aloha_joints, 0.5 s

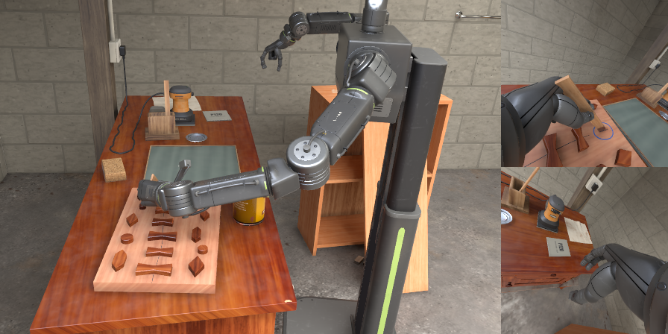R joints 82 116 -83 134 65 -62 51, 343 -469 230, 0 0 -100, 90 -44 0, 50, tips 13 8 105, 20 70 105, 6 71 106, -9 34 55, -18 33 50. L joints 41 53 -45 54 140 -55 -21, 591 341 109, 1 -89 -46, -100 1 -3, 0, tips 13 -30 104, 20 -42 105, 4 -44 105, -9 -36 47, -18 -35 43. Torso joints 866. Base. Camera 282 1426 720, 6 -90 -44, -100 -9 4
[0.714, 0.921, -0.778, 0.944, 2.446, -0.953, -0.363, 0.00, 0.013, -0.030, 0.104, 0.020, -0.042, 0.105, 0.004, -0.044, 0.105, -0.009, -0.036, 0.047, -0.018, -0.035, 0.043, 1.439, 2.029, -1.440, 2.331, 1.135, -1.084, 0.888, 0.62, 0.013, 0.008, 0.105, 0.020, 0.070, 0.105, 0.006, 0.071, 0.106, -0.009, 0.034, 0.055, -0.018, 0.033, 0.050, 0.866, 0.000, 0.000, 0.000]

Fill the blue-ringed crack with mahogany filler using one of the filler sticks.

[0.688, 0.924, -0.790, 1.065, 2.413, -0.849, -0.303, 0.00, 0.015, -0.047, 0.097, 0.019, -0.036, 0.103, 0.005, -0.037, 0.102, -0.009, -0.035, 0.047, -0.018, -0.035, 0.042, 1.439, 2.027, -1.440, 2.330, 1.135, -1.085, 0.888, 0.62, 0.013, 0.008, 0.105, 0.020, 0.070, 0.105, 0.006, 0.071, 0.106, -0.009, 0.034, 0.055, -0.018, 0.033, 0.049, 0.865, 0.000, 0.000, 0.000]
